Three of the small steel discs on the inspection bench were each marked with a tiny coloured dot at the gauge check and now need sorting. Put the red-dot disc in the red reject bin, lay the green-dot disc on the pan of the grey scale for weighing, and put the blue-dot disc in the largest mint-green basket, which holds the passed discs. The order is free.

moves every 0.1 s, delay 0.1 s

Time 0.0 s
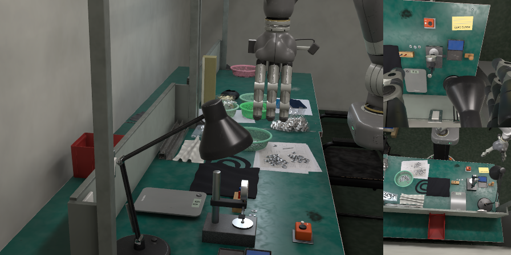C520 R550597556500600500483500401152t500408676i530590678m500590678r470590678e619519625

hold
Ri500503499r500503499
Ri500513494r500513494
Ri500520490r500520490
Ri500528482r500528482
Ri500522485r500522485
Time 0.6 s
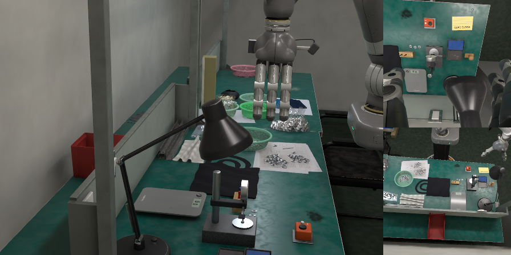C520 R550597556500600500483500401152t500408676i530605671m500590678r470605671e619519625

Ri500515489r500515489
Ri500507494r500507494
hold
Rt500501500m500499500
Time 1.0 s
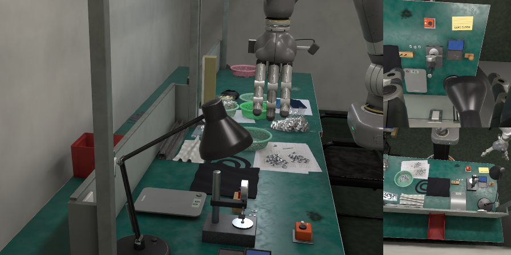C520 R550597556500600500483500401152t500407676i530623659m500590678r470623659e619519625

R500500500500499500500t500509500m500491500
R501501501500497500500t500512500m500488500
R502503503500493500500t500511500m500489500
R504507506500489500500t500509499m500490499
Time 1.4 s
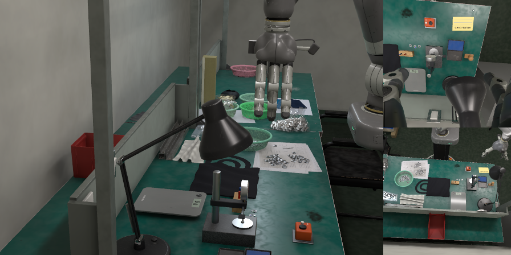C520 R550597556500600500489500401137t500418676i530621661m500578679r470621661e620519626

R506512509500486500500t500508499m500489499
R508517513500484500500t500507500m500489500
R507521517500484500500t500506500m500488500
R507524519500483500500t500507500m500488500
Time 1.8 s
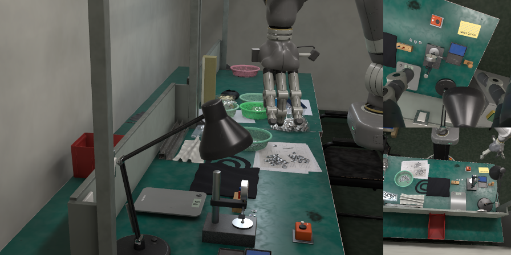C520 R553603561500600500509500400118t500426676i530621661m500567678r470621661e621517629

R506526520500483500500t500508500m500488500
R504528522500484500500t500508500m500488500
R504531523500484500500t500509500m500488499
R502533524500484500500t500509500m500488494
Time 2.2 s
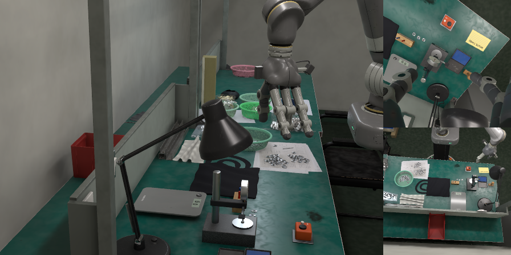C520 R556618571500600500538500407093t500435676i530621661m500551678r470620661e623515635

R501534524500484500500t500509499m500488488
R499534525500483500500t500510500m500487484
R498535524500483500500t500510500m500489488
R497535523500484500500t500510499m500490493
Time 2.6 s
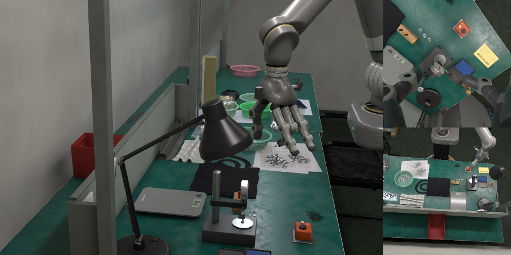C520 R555633582500600500560500420065t500445676i530620661m500534662r470620661e621515638

R496535522500484500500t500511492m500490498
R496535522500484500500t500512487m500494499
R495535520500483501500t500512484m500495500
R495534518500483501500t500512488m500496500
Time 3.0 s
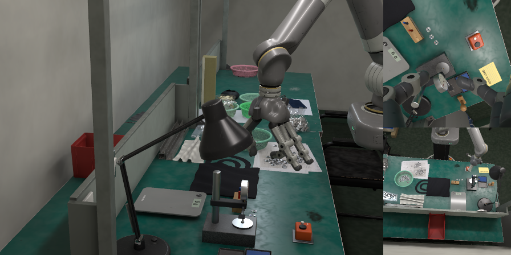C520 R554647590501600500577500436044t500458667i530620661m500526660r470620661e616518640

R495533516500484500500t500509493
R495534515500484500500t500507498
R495534514500484500500t500506500
R496535512500483500500t500505501
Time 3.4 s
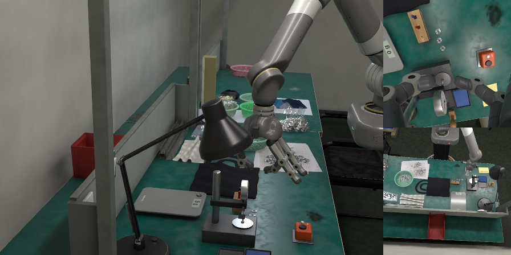C520 R551664598501600500592499461029t500470657i530620661m500522660r470620661e604524642

R497536509500483501500t500503500m500499499
R497538507499484501500t500504499i500502498m500494498r500502498
R497539506499485501500t500501500i500504496m500499500r500504496e478520495
R498539505500487501500t500504498i500502498m500495498r500502498
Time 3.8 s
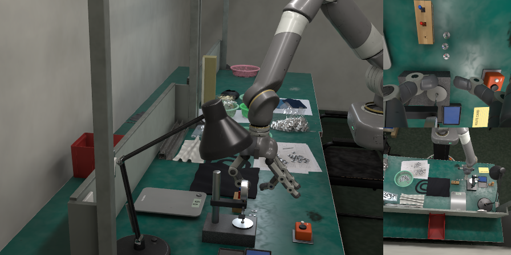C520 R550679601501600500598499482023t500474658i530620661m500519659r470620661e596531642

R499531502500490501500t500502500i500503497m500503501r500503497
R500520500500494500500
R500510501500497500500i500503497r500503497
R500504500i500507494r500507494
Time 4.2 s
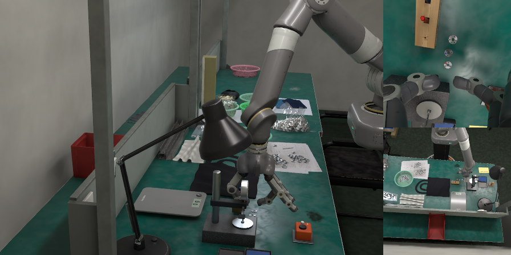C520 R550691602501600500600499496022t500476657i530618663m500521659r470618663e588539640

hold
hold
R501500501i500503497r500503497
R501504501
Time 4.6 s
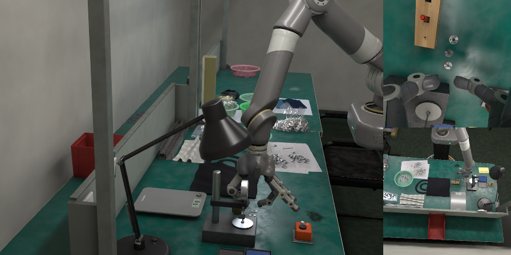C520 R550692602500600500600500496023t500476658i530624657m500521660r470624657e588539639

R501509502
R502517502
R502523502
R501522501
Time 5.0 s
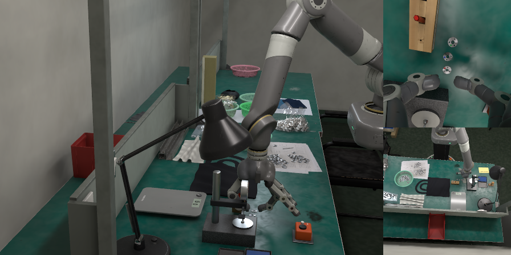C520 R551698603501600500600499496023t500476657i530624657m500521660r470625657e586542638

R500517501
R500511500
R500507500
hold
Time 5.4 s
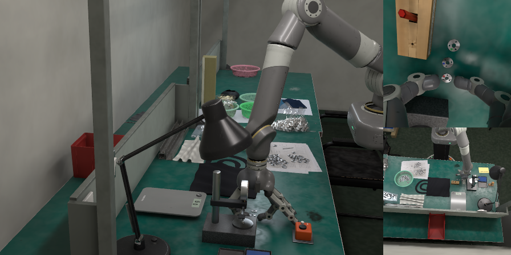C520 R550705603500600500600500496023t500476657i530625657m500522659r470625657e582548636

Rt500500501
hold
Rt500504501m500497501
R501502501m500496501
Rt500505500
Rm500495500
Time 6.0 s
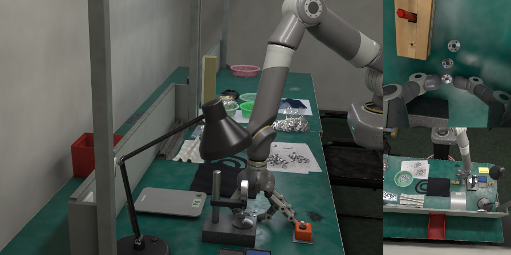C520 R551705603500600500600500496016t500479658i530625657m500519660r470625657e582548635

R500502500t500503500m500495500
Rt500503500
Rt500500501m500499501
Rt500500499i500499501m500498499r500499501
Rt500501499i500493506m500496498r500493506
R500498500
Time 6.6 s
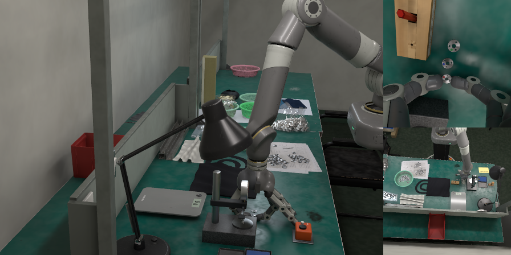C520 R551705603500600500600500496012t500481657i530624657m500516660r470624657e582548635

R500494500t500502499i500492506m500495498r500492506
R500491500i500492506r500492506
R501489500t500503499i500492506r500492506
R500487500i500492505r500492505
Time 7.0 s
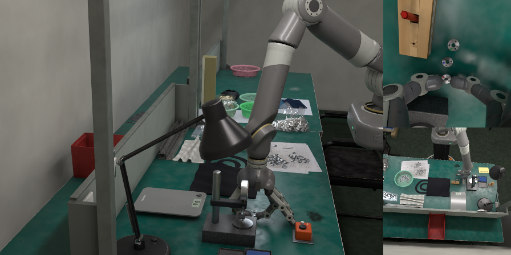C520 R551703603500600500600500496012t500480657i530616664m500515659r470616664e583546636

R500487500i500492505r500492505
R500492500i500492505r500492505
Ri500492504r500492504
hold
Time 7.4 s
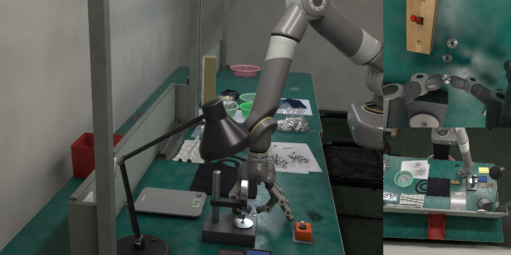C520 R551698603500600500600500496011t500480658i530606671m500515659r470606670e585543638

hold
R499497502500502501500
R496493505500505502500
R490486513501510503500
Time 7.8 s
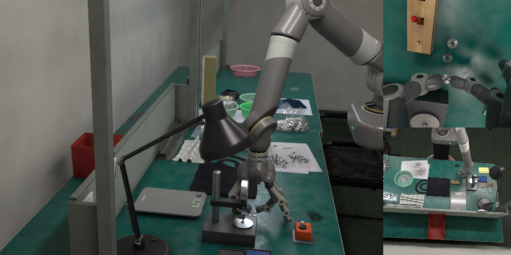C520 R550697603500600500600500495011t500480658i530600673m500515659r470600673e585542638

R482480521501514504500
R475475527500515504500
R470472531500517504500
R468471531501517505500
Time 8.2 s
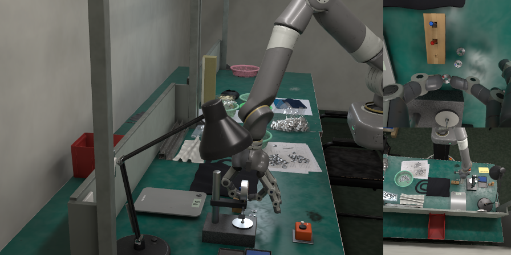C520 R541687614494600502596507473011t500480658i530600673m500515659r470600673e591535644

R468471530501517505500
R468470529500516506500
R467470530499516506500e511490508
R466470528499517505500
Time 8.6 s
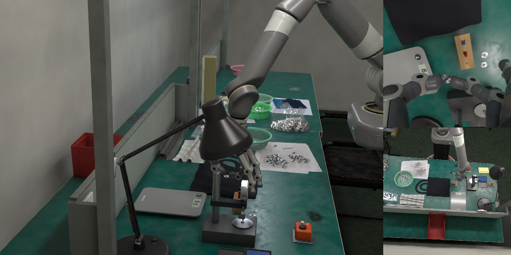C520 R527674627486599504585514449011t500480658i530600673m500515659r470600673e596530649

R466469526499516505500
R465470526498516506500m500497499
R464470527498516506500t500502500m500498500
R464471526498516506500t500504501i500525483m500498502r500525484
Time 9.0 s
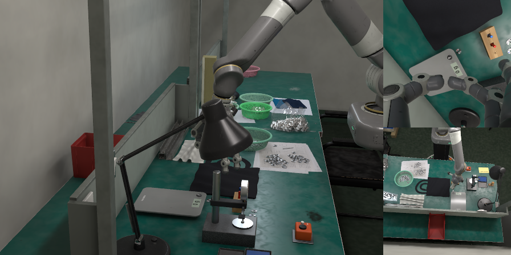C520 R511660639479598506568519429004t500483657i530600673m500511658r470600673e598528652

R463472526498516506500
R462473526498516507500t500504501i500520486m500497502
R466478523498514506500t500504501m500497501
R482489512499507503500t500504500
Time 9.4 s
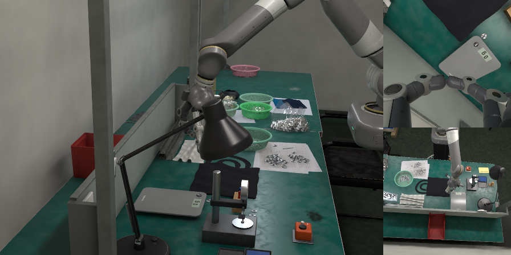C520 R496649650473596508549521415000t500486658i530623658m500509660r470623659e597529654

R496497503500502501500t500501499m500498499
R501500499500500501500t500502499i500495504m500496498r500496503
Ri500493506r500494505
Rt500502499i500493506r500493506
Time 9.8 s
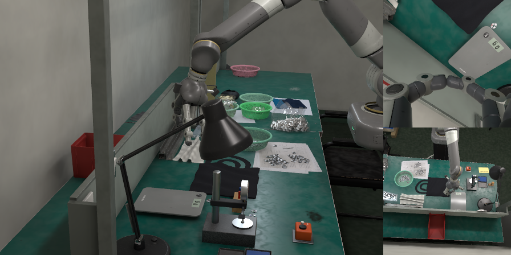C520 R492646653471595509542521412000t500488658i530622659m500508660r470622659e596529655

R500500500500501500500i500495504r500494505
R500500500499504500500t500499499i500499501m500501499r500498502
R501501499497509500500t500492500i500504496m500508499r500504497
R502503498495517501500t500489500i500507494m500513500r500508493
